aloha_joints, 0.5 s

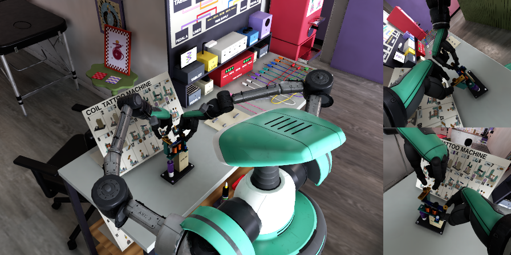R joints -36 111 43 128 79 -38 70, 466 -149 1062, 2 44 -90, 100 4 4, 3, tips 17 33 125, 17 58 126, 7 45 63, -10 43 56, -22 41 51. L joints 98 17 -76 72 114 -75 -42, 503 -76 1103, 0 -4 -100, 12 99 -4, 9, tips 15 -30 124, 15 -64 125, 7 -44 74, -10 -41 66, -21 -39 60. Torso joints 276. Base. Camera -223 566 1950, 51 -56 -65, -74 -67 0
[1.704, 0.291, -1.334, 1.251, 1.986, -1.302, -0.741, 0.10, 0.015, -0.030, 0.124, 0.015, -0.064, 0.125, 0.007, -0.044, 0.074, -0.010, -0.041, 0.066, -0.021, -0.039, 0.060, -0.621, 1.932, 0.748, 2.240, 1.382, -0.670, 1.222, 0.04, 0.017, 0.033, 0.125, 0.017, 0.058, 0.126, 0.007, 0.045, 0.063, -0.010, 0.043, 0.056, -0.022, 0.041, 0.051, 0.276, 0.000, 0.000, 0.000]

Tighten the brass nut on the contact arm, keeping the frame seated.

[1.692, 0.343, -1.331, 1.361, 1.972, -1.278, -0.687, 0.09, 0.016, -0.030, 0.124, 0.015, -0.064, 0.125, 0.006, -0.044, 0.074, -0.010, -0.041, 0.066, -0.021, -0.039, 0.060, -0.621, 1.934, 0.749, 2.241, 1.381, -0.670, 1.225, 0.00, 0.020, 0.056, 0.116, 0.020, 0.035, 0.116, 0.007, 0.045, 0.064, -0.011, 0.043, 0.057, -0.021, 0.041, 0.051, 0.276, 0.000, 0.000, 0.000]
